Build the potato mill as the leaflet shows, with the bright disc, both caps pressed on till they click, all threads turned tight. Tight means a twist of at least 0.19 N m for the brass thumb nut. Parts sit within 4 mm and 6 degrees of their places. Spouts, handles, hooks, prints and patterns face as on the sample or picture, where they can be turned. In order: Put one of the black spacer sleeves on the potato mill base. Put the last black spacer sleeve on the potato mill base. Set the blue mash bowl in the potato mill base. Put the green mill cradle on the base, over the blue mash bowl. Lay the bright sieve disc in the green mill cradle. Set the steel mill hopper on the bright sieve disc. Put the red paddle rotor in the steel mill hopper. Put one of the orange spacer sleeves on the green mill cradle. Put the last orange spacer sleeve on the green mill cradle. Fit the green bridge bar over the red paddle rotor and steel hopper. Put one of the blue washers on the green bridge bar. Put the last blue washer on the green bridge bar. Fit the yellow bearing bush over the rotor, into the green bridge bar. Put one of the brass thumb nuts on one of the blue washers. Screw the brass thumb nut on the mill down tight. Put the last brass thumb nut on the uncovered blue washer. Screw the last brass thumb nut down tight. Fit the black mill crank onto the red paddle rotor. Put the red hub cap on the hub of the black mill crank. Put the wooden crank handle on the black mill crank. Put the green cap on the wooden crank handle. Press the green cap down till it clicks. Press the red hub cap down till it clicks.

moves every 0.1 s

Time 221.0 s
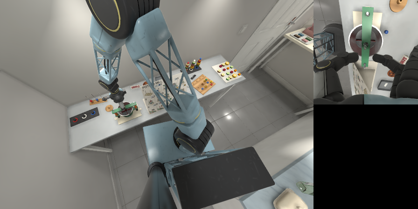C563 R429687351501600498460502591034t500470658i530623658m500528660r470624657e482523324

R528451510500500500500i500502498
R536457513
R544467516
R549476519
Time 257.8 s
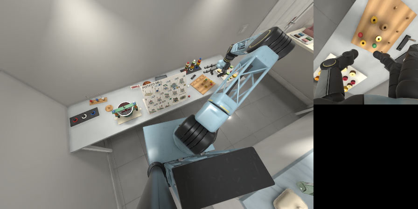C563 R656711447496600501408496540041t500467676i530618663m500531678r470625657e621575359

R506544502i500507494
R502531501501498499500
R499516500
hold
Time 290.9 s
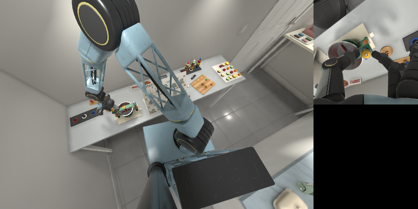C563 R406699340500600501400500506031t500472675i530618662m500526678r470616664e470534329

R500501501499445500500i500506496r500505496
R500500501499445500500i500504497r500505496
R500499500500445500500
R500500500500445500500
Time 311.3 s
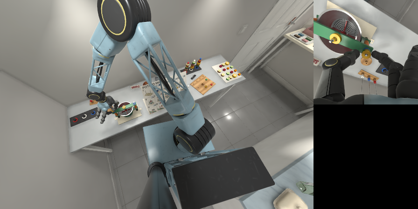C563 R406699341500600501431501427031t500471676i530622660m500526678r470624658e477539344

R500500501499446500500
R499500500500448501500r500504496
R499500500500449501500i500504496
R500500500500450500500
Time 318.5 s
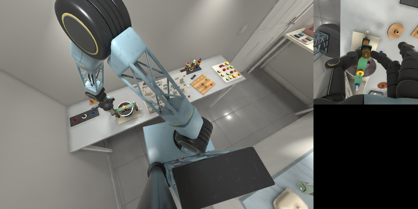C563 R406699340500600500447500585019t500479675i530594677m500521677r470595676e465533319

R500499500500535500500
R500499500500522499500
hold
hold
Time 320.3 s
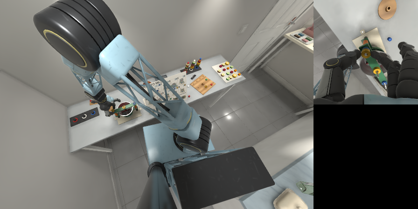C563 R406699340500600500511500599025t500475675i530594677m500524678r470595676e460533310

Rt500495500i500516492m500505500r500515492
Rt500494500i500523487r500517491
Rt500497500i500522486m500502500r500516490
Ri500515489r500516489
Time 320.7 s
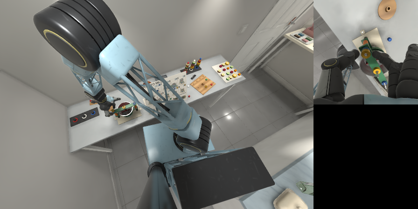C563 R405699340500600500511500599034t500470675i530617664m500528678r470612667e460533310

Ri500509492r500513490
Ri500508493
Ri500505496r500504496
Ri500505496
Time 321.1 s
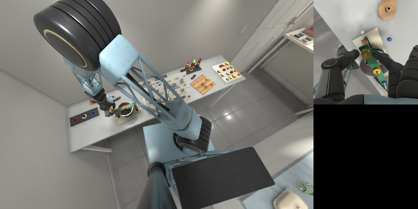C563 R405699340500600500511500599034t500470675i530623659m500528678r470622660e460533310

Rr500503497
R500495500r500503497
R501490500
R501487500i500502498
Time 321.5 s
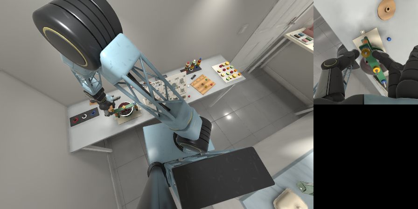C563 R406697340500600500511500599034t500470675i530623658m500528678r470621661e461532310

R501488500r500503497
R500493500
hold
Rr500503497
hold
Rr500503497
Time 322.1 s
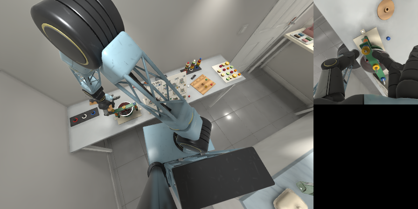C563 R405694340500600500511500599034t500470675i530623659m500528678r470619662e463530309

Rt500497502i500501499m500503501r500502498
Rt500482506i500493505m500518505r500497502
Rt500459506i500482512m500534505r500485509
Rt500445500i500473516m500552500r500483510
Ri500479511m500547495r500481509
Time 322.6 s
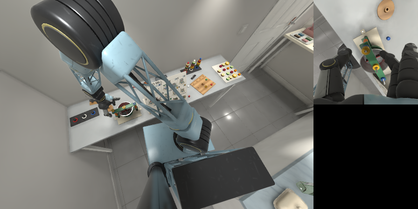C563 R405694340500600500511500599097t500438682i530605672m500559683r470603673e463530309

Rm500531495
Rt500484495i500494501r500493502
Rt500490497
Rt500494498
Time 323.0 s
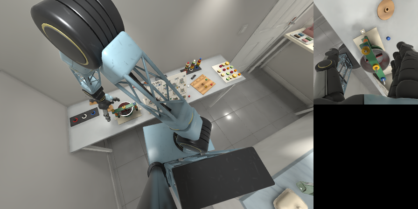C563 R405694340500600500511500599152t500411677i530591678m500590678r470591678e463530309

R501494500500499500500t500501499i500497500m500497500r500496500
R501484500500497500500t500507500i500494501m500493500r500492501
R503469501500494501500t500510499i500491500m500490499r500490500
R508456502500490500500t500511499i500489500m500490499r500490500
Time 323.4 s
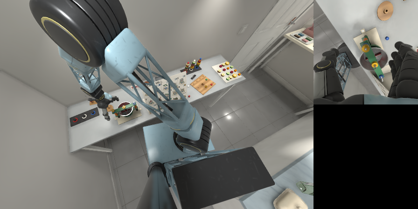C563 R406688340500600500507500600146t500414676i530584678m500583679r470583679e467526308

R515448506500488500500t500509499i500489499m500490499r500490499
R523448509500487500500t500508500i500489500m500490500r500490500
R533454513500487500500t500507500i500489500m500489500r500489500
R543464516500487499500t500507500i500489500m500489500r500489500
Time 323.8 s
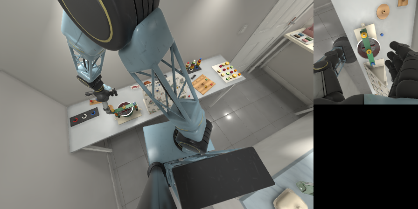C563 R415668344499600501489499599123t500424676i530570678m500570678r470571678e484514305

R549474519500487499500t500507500i500489500m500489500r500488500
R553485521499487499500t500507500i500489500m500489500r500489500
R556493522499488499500t500508500i500489500m500488500r500489500
R557499522500488499500t500509500i500488500m500488500r500489500
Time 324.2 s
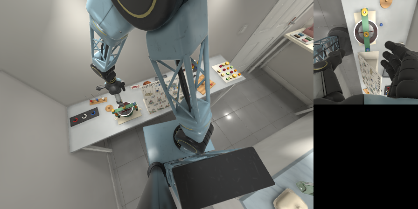C563 R435661352499600501471499596102t500432676i530557678m500557678r470557678e500507305

R556502522500487500500t500510500i500488500m500488500r500488500
R556503522500487500500t500510500i500488500m500488500r500488500
R557503522500487499500t500510500i500488500m500488500r500488500
R556503522501487499500t500510500i500488500m500488500r500488500
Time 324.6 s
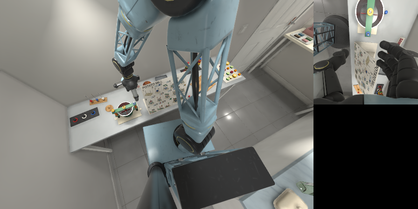C563 R458662360499600501454499589078t500442676i530543678m500543678r470544678e511504307

R556503521500487499500t500510500i500488500m500488500r500488500
R556503522500487500500t500510500i500495500m500495500r500495500
R556502523500487500500t500511500i500495500m500495500r500495500
R557502522501488499500t500512500i500497500m500497500r500496500
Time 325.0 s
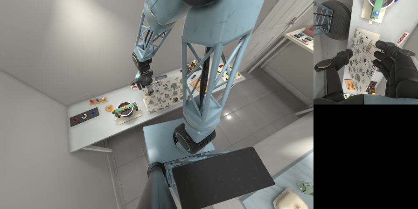C563 R481663369498600500439499579057t500453676i530534678m500533678r470534678e520503309

R556502521501487499500t500512500
R556503522501487499500t500504500i500499500m500499500r500499500
R556503522500487500500t500508498i500495499m500495499r500495499
R557503522500487500500t500502499i500499500m500499500r500499500
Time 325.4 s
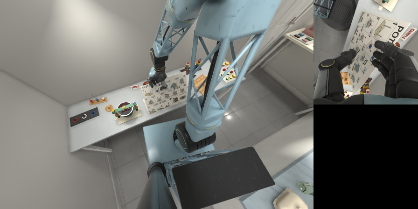C563 R503664378498600501426498567045t500462676i530531678m500530678r470530678e528503312

R556503522500487500500t500505500
R556503522501487499500t500508499i500497500m500497500r500497500
R556503522501487499500t500500501i500501500m500501500r500501500
R556503522501487499500t500501500
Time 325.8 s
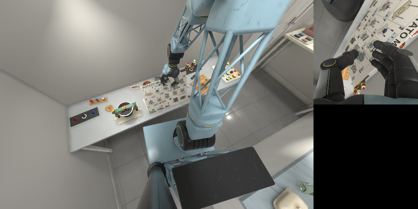C563 R526665386498600501415498552036t500468675i530528678m500528678r470528678e536504317

R556503522500487500500
R556503522500487500500
R556503523500487499500
R556502522501487499500
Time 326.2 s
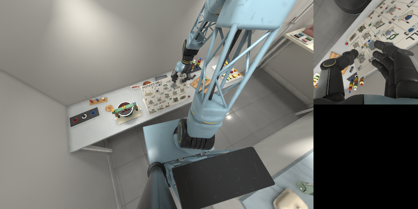C563 R546666394497600500407497538039t500467676i530530678m500530678r470530678e546507324

R556503521501487499500
R557503522501488500500
R556503522500487500500
R556503522500487500500
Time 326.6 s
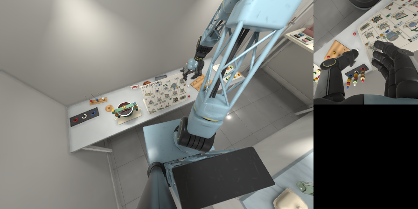C563 R571668404497600500402497518039t500467676i530530678m500530678r470530678e557511331

R556503522501487499500
R556503522501488499500e527514517
R556503522500487500500e528516517
R556503522500487500500
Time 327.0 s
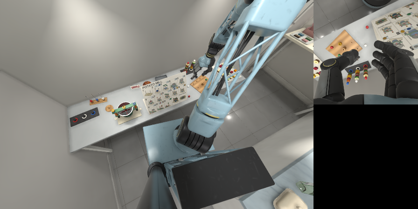C563 R594669413497600500400497500039t500467676i530530678m500530678r470530678e569517338

R556504522501487500500
R556506522501487500500
R554512521501487499500
R552519521500488499500
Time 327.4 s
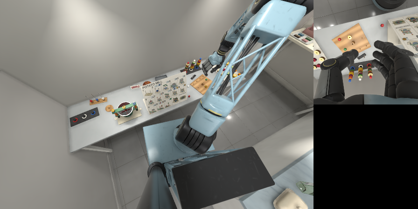C563 R617672422497600499402497481039t500467676i530530678m500530678r470530678e583526344

R547528519501488500500
R542537516501487500500
R534547513501487500500
R524553510501487499500
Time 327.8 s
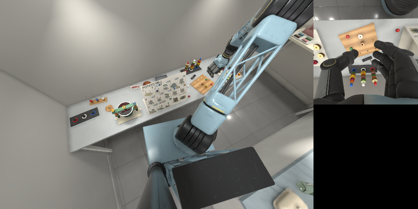C563 R632683427496600498406496466039t500467676i530530678m500530678r470530678e597540352

R514558507501487499500
R507559503501487499500e517537521
R503559501501487500500
R499558500501488500500
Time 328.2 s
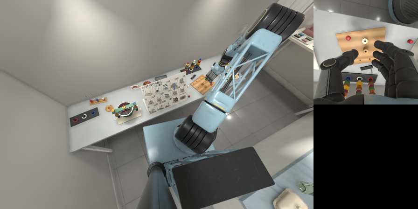C563 R639709430496600498415496448039t500467676i530530678m500530678r470530678e606556360

R499551499501489499500
R498540499500492499500
R498524500500495500500
R499511500501498500500
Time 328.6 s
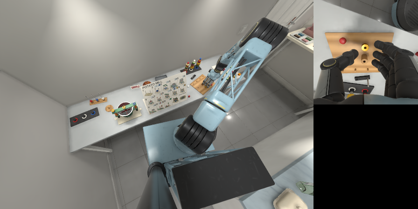C563 R638726430497600497422496438039t500467676i530530678m500530678r470530678e610568364

hold
hold
hold
hold
